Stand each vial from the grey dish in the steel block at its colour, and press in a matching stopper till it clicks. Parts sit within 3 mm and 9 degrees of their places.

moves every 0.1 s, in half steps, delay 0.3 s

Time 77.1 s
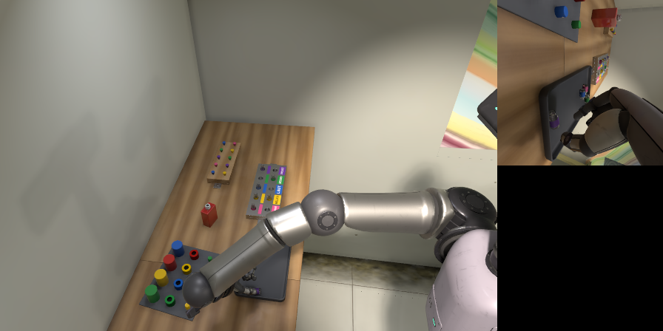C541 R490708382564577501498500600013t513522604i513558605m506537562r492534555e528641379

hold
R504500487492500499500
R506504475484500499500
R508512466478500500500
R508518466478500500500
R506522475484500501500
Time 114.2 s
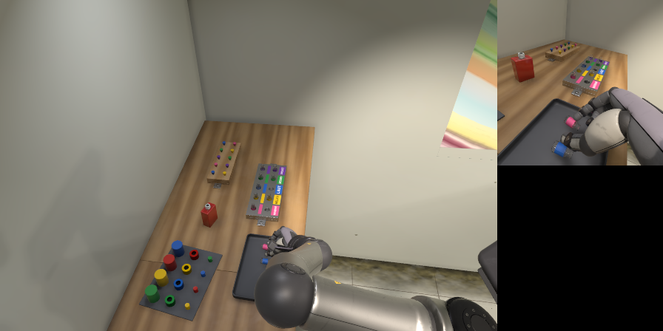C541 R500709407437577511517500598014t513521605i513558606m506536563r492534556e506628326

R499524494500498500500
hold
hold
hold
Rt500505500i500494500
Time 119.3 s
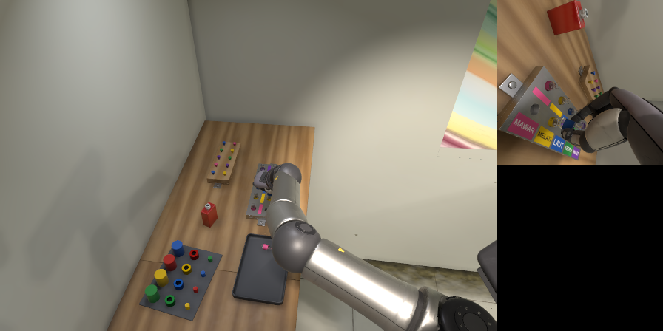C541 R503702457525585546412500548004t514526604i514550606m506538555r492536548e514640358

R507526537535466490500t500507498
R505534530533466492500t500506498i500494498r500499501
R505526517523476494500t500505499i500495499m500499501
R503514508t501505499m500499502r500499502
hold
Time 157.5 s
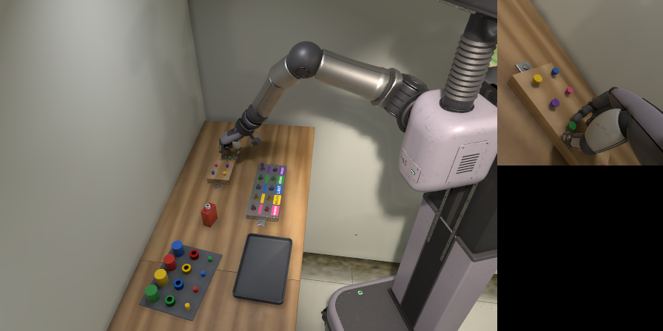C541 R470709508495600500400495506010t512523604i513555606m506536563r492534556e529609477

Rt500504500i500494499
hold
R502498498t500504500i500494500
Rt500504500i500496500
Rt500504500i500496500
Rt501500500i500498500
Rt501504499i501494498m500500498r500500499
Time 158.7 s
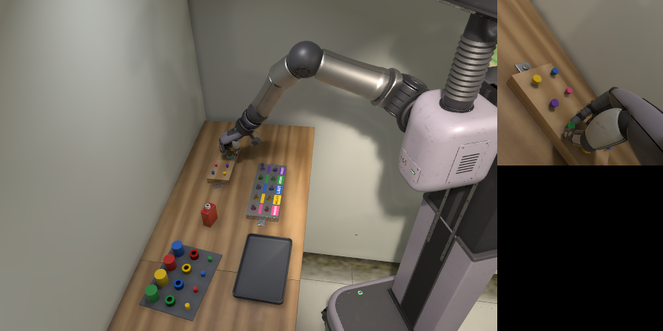C541 R470710507495600500400495506002t513528604i513548605m506537560r492534553e529608477

Rm500500497r500500498
hold
Rm500500497r500500498
R502492498
R502482498
R502468500
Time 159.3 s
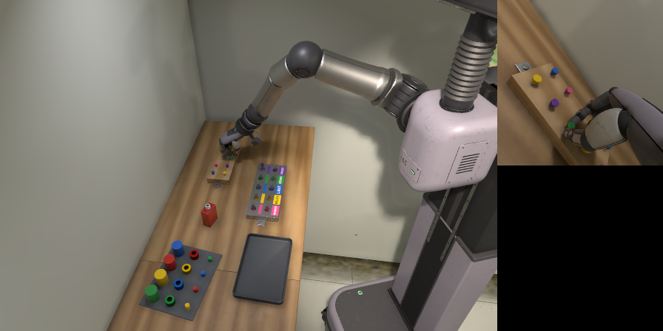C541 R470710507495600500400495506001t513528604i514548606m506537556r492534551e529608477

R502456500m500501499r500501499
R509448492
R523444482
R542446462e528446461
R563454444e530446438
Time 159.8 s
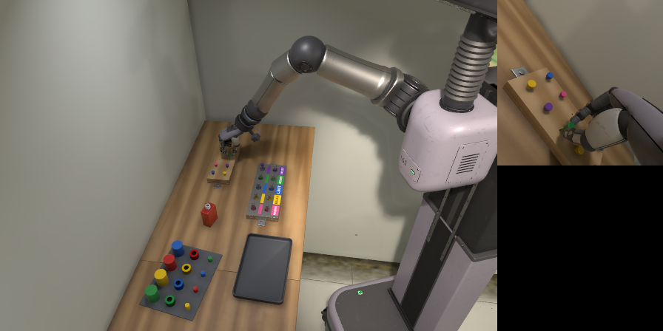C541 R470704507495600500400495506002t513528604i514548606m506537554r492535549e531604478

R579468429e530454419
R588482421e531464411
R588496423e529478412
R583506428e524490417
R572516438e516502428
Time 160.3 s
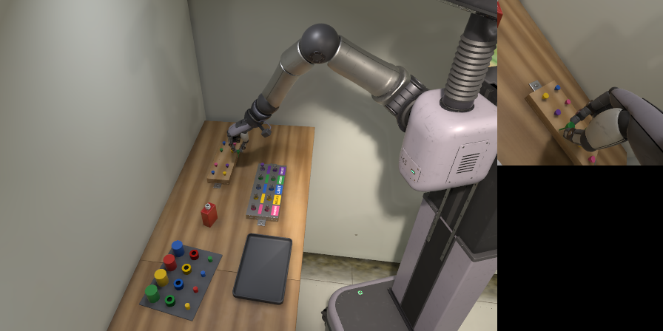C541 R482696497495600500400495506002t513528604i514548606m506538554r492535549e537593465

R556522451e508512442
R540522464
hold
hold
hold
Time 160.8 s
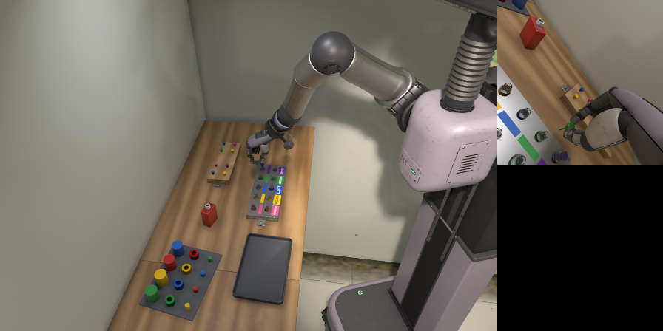C541 R495699485495600501400495506002t513528604i514548606m506538554r492535549e540594451

hold
R502508500500500498500
R500516500t502508498i500493498r500501499
R500524500499500496500
R500526500499500496500
R500526500
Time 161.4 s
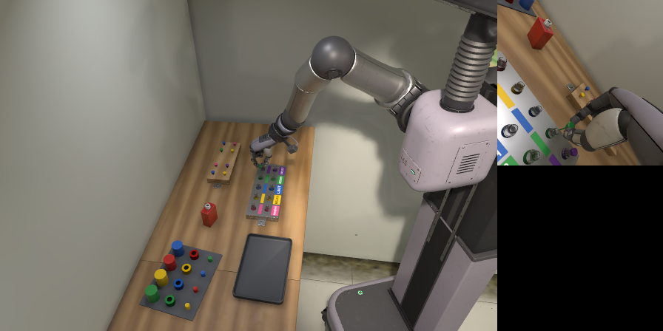C541 R496700484496600500400496506002t513528604i514548606m506538554r492535549e539595450

R502524498
R502520498
R502514498
hold
hold
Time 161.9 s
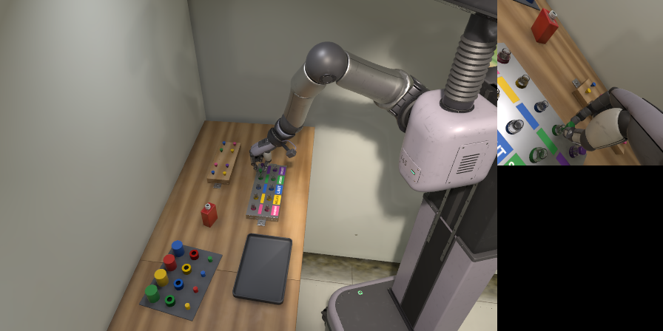C541 R496705484498600500400498506002t513529604i513549606m506538554r492536548e536599451

hold
hold
R502502498
R502506498
R502508498
Rt500506498i501491497
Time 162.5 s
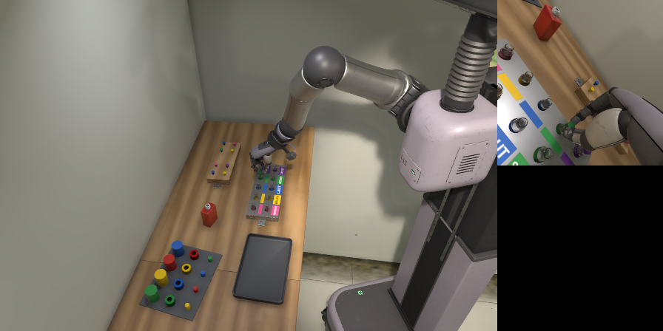C541 R496707484498600500400498506002t513529604i513549606m506538554r492536548e535600451

R502504500
hold
hold
hold
Rt500504499i500496499
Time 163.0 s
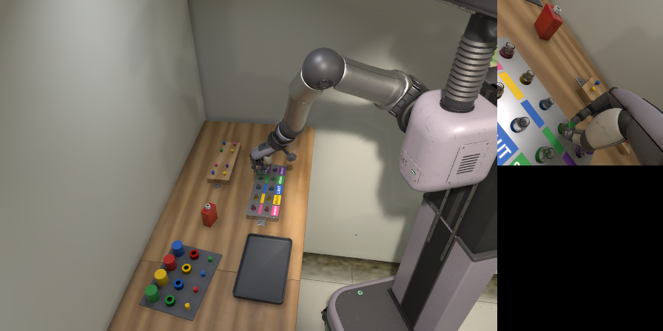C541 R496708484498600500400498505002t513528604i513548606m506538554r492536548e535601451

R502500498t500501500i500501500
R502498498t500498500i500502500
Rt500497500i500503500
R502496500t500496500i499503500
R502492500t500494500i499507500m500500502r500499502
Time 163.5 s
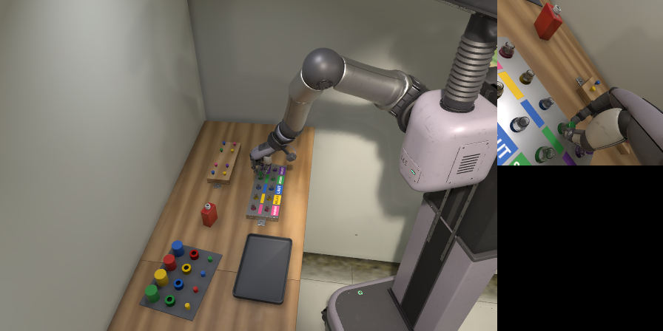C541 R496708484498600500400498506003t513528604i513550606m506538554r492536548e535601451

R502476500500496500500t500497500i499505500m500498503r500499504
R496460499500492500500m500500503r500499504
R472446501500480500500m500498504r500499505
R444442506500468502500r500499504e511460553
R411452512500458502500m500499504e497478574
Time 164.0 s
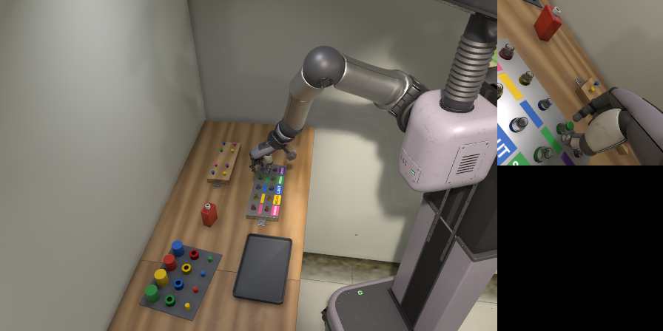C541 R496705484498600500400498504011t513523604i512556606m506536556r492535551e536599452

R389466516500452502500m500500502r500500502e482502582
R379486517500450502500m500500502r500500501e468532581
R381502517500452502500m500501501
R403522515500456502500
R429534511500464502500m499501501
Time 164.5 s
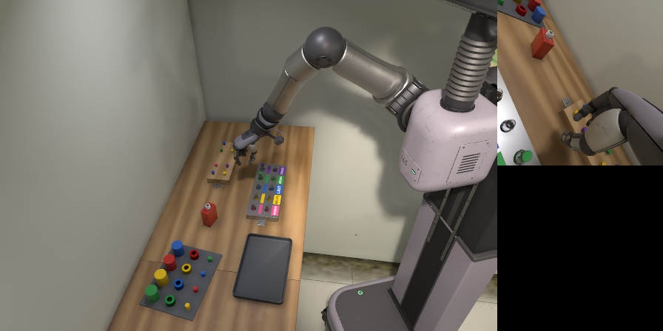C541 R479697486497600499403497477011t513523604i512556606m506535560r492534555e536595465

R460530505500476502500m499501501
hold
Rm500500501
hold
hold
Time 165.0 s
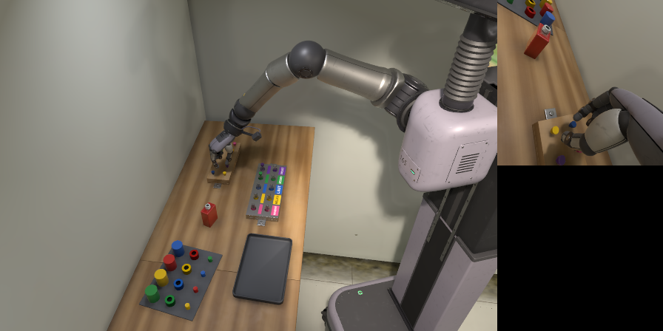C541 R464702489497600498411496455011t513523604i512556606m505537562r492534555e529607473

hold
R509516496t500501500i500498499
R515530493
R515540493
R509538496
R506526499
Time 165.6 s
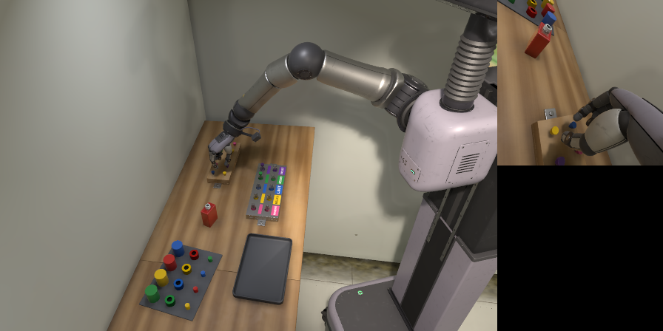C541 R465703488496600498411496455010t513523604i512555605m505536562r492534555e528608473

hold
R502502498
hold
hold
Rt500504500i501496500
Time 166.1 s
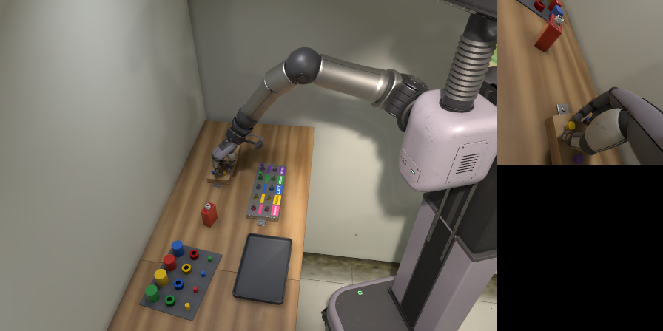C541 R466710488496600498411496455009t513524604i513555605m505536562r492534555e527611474

hold
Rt500504500
Rt500504500i500496500
Rt500504500
Rt500504500i500496500
Rt500503499i500497499
